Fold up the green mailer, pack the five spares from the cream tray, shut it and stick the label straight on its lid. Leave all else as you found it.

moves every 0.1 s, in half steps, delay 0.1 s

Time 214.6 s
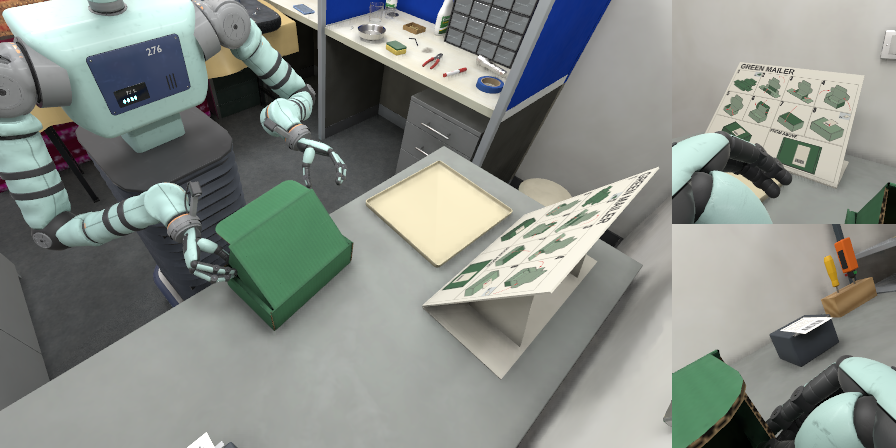C548 R453638346591537482481500402002t513531605i517545606m503544606e348648376 L496626398509558419404528510054t512494604i518427605m503427605e483630506

L505460491537536464500e580408500
L507460489537536464500
L507460489537536466500
L505460491537536466500
Rt504514495i499487495m500496498 L503462490537536464500
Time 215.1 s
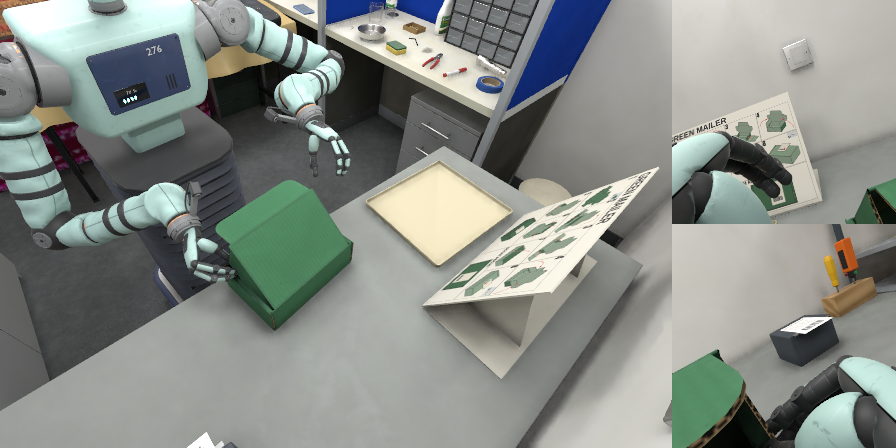C548 R453638346591537482481500402002t513531605i517545606m503544606e348648377 L498617396508581441429546554054t512494604i518427605m503427605e501604504

L500462484537534468500
L478468464538522480500
L454478442540508494500e526464377
L434490428537494506500e513474348
Rt501514495m500497499 L426496425532482515500
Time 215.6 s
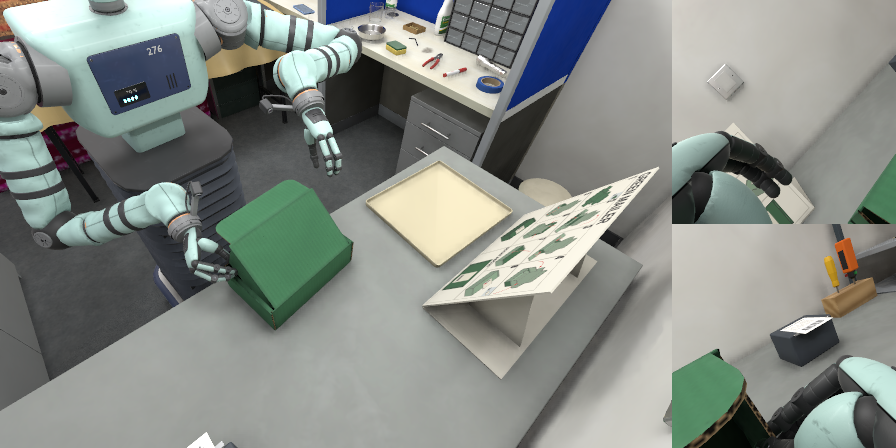C548 R453638346591537482481500402001t515531604i516545606m503544605e348648377 L493610386514595472450532581054t512494604i518427605m503427605e509590479

L422498425528476519500
L424502427526476517500
L433514434524478516500
L444526447520482514500
Rt500514495 L467536471509490509500
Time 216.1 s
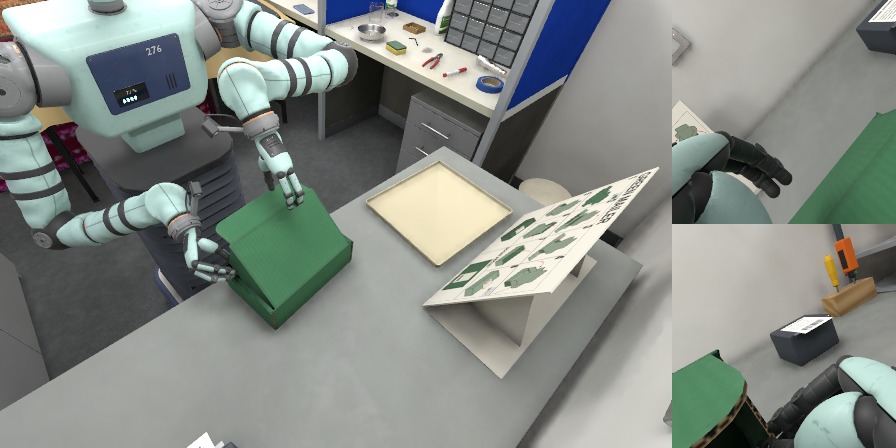C548 R453638346591537482481500402000t515531604i516545606m503544606e348648377 L473614367501600499431502572054t512494604i518427605m503427605e499583443

L489538493
L500522502500500500500
Rt499513496m501498499
L498498502
hold
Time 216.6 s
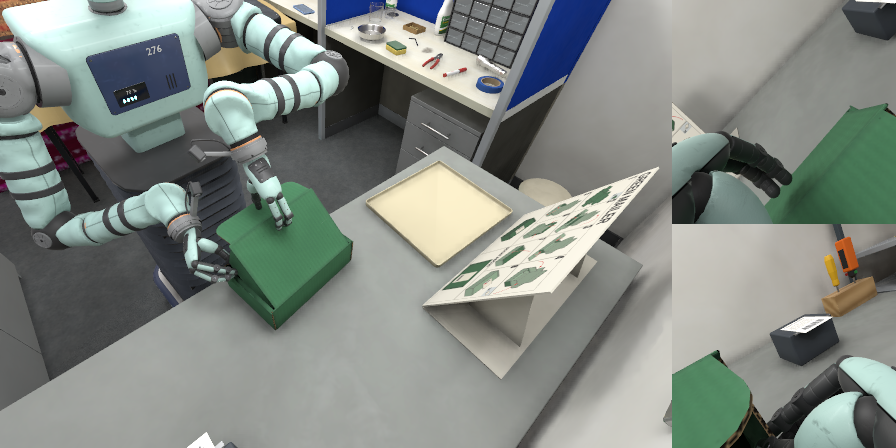C548 R453639346591537483481500402001t514531605i516545606m503544606e348648377 L470620365499600502429498570055t513494604i518427605m503427605e497586441

hold
hold
L500498502
L502498502
Rt499514495
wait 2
Rt499507498i500494498m500499499
Rt501500500i500499500m500499500
Rt500499500i500501500m500501500 Lt499499500
Rt500499500i500501500m500502500
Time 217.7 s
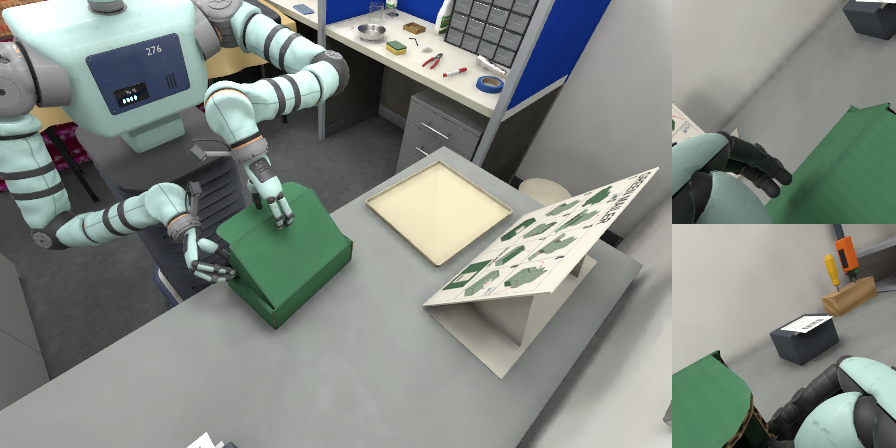C548 R453639346591537483482500402003t514529605i516546606m503544606e348648377 L471620365499600502429498570055t513495604i518427605m503427605e497586441

Rt500498500i499504501m500503500
Rt500498500i499504500m500504500
Rt499492499i500513498m500510500
Rt499488499i501515498m500513499
Rt499484500i502518499m500516500 L498498502
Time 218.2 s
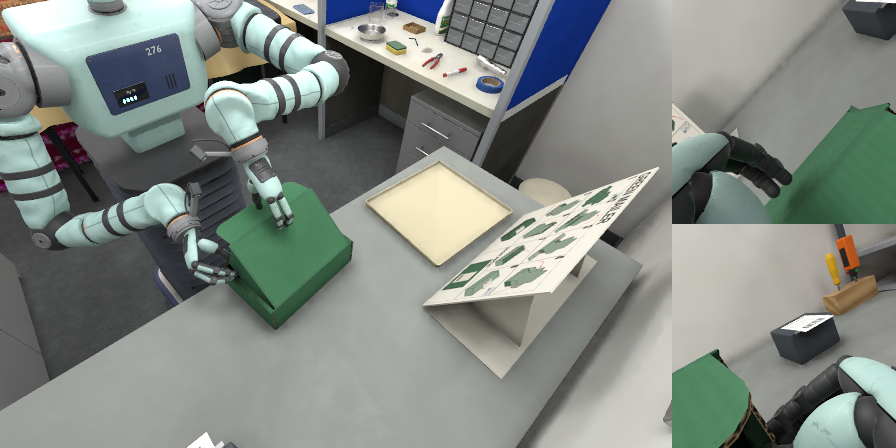C548 R453639346591537483482500402016t513523605i515552605m503552606e348648376 L471620365499600502429498570055t513495604i518427605m503427605e497586441

Rt500485500i502515500m500516500 Lt499498500
Rt500491500 Lt499498501
Rt500497500m500506500
hold
Lt500499500
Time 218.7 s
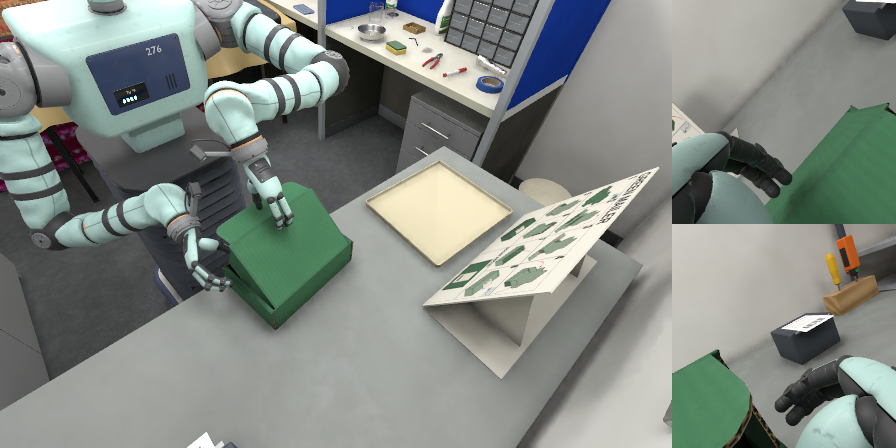C548 R453639346591537484482500402050t513508605i518570605m503570605e348648376 L471620365499600502429498570054t512494605i518427605m503427605e497586441

hold
hold
R489494509
R470490521
R453484509 Lt500499499
R439476476e448492479
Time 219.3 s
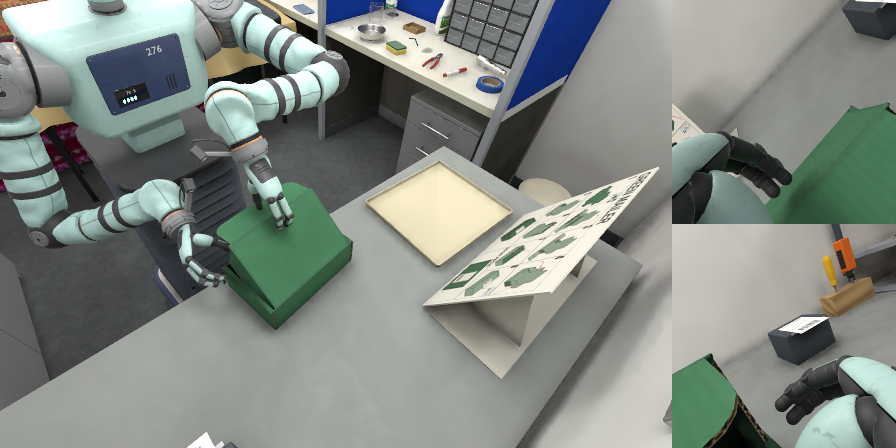C548 R447637348591537483482500402050t513508605i518570605m503570605e342649379 L471620365498600502429498570054t513494605i518427605m503427605e497586441

R447478455501492506500e446476447
R471486453504478518500e458460422
R496490462505466526500
R516494476505460530500
R527498485507458531500
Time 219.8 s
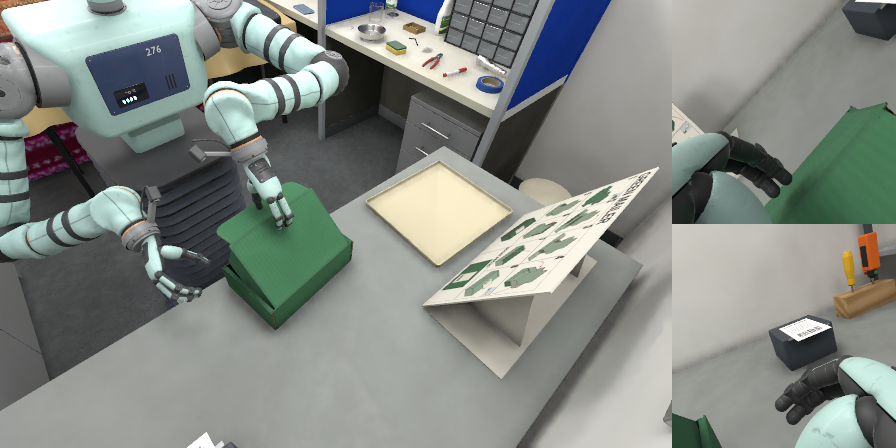C548 R441635338585553506505502400050t513508605i518570605m503570605e333637358 L471620365499600502429498570054t512494604i518427605m503427605e497586441

R531500487507456531500
R531500487507456531500
R529500487507458533500 Lt501500501
R529500487507458533500
R531500489507456531500
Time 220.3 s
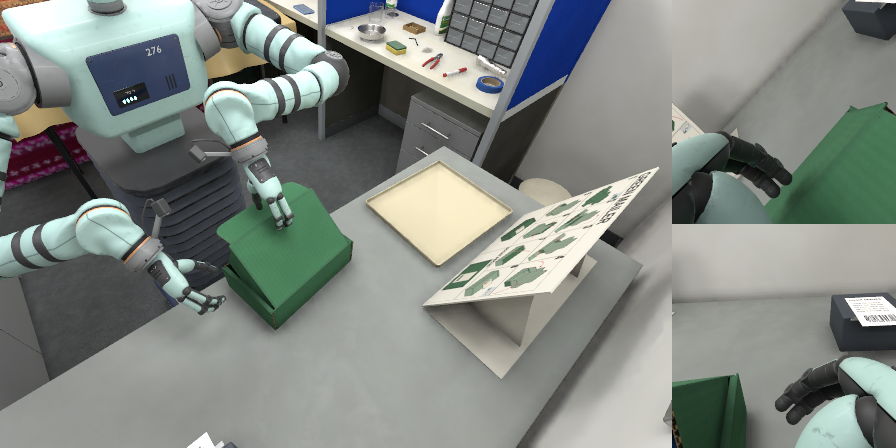C548 R449637335556573539542516411050t513508605i518571605m503570605e342618337 L471620365499600502429498570054t512494605i518427605m503427605e497586441

R537504492505462528500
R544512496504474520500
R542520500503484512500
R533524505
R521524506 L498502504493498495500
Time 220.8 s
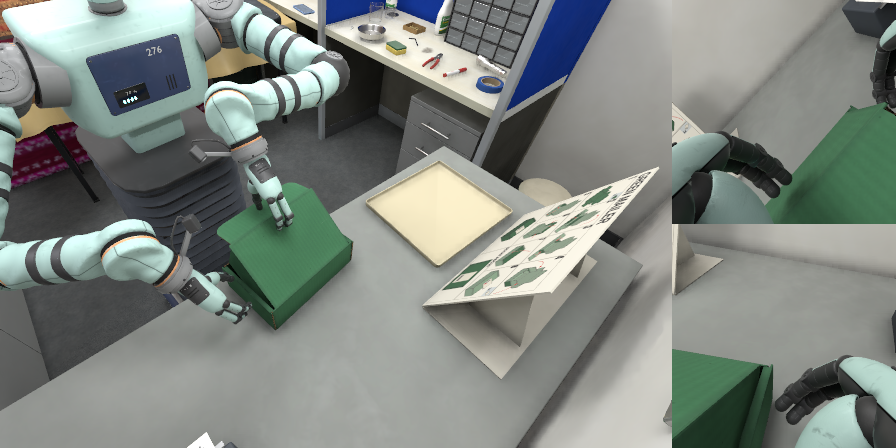C548 R459642334533578553557528423050t513508605i518571605m503570605e356612333 L471620365499600502429498570054t513494605i518427605m503427605e497586441

R509524507 L497508506486498485500
R500518504498500500500 L497516506480498480500
L501524506476496476500
L510532497482496480500
Rt495501500 L524540483t500499499
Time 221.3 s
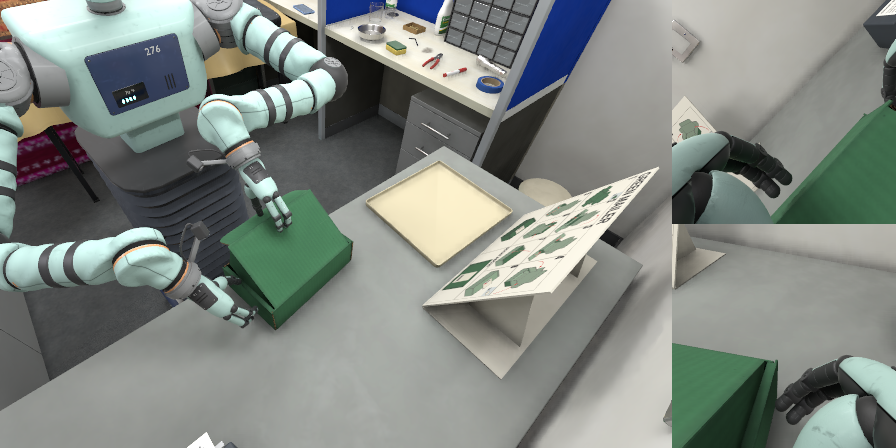C548 R459644334533578553557528423051t516507605i518571605m503570605e358613334 L471625365516598486428521567057t513496605i518427605m503427605e497592443

R503510508t494501500 L526542481496500496500
L517542490491500493500t501494500
Rt493502500 L504538500484500483500t503494500
Rt492503499 L493530509477500476500t504493500
Rt491503499 L487520511476500476500
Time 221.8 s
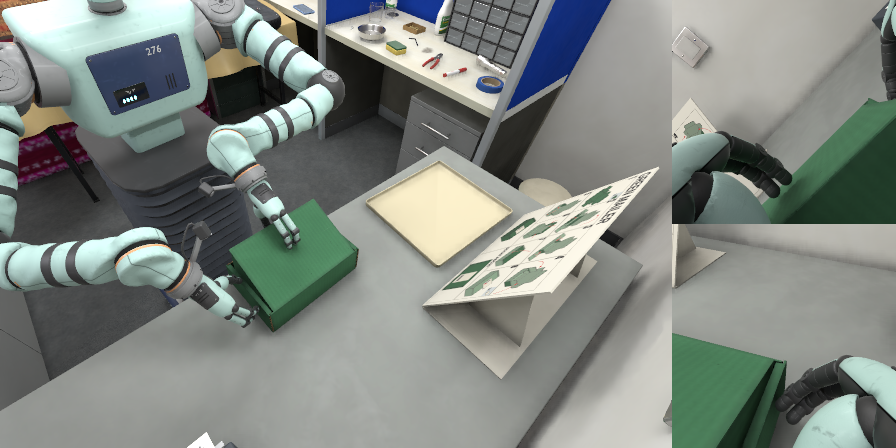C548 R460644334533578553557528423052t517506605i517571605m503570605e358613334 L474636363527593476432536564057t511496604i518427605m503427605e495600445

Rt491504499 L487514511480500478500t504494501
Rt490504500 L491510509486500483500t504494501e492518501
Rt489505500i501500501 Le498504498
hold
Rt488505499
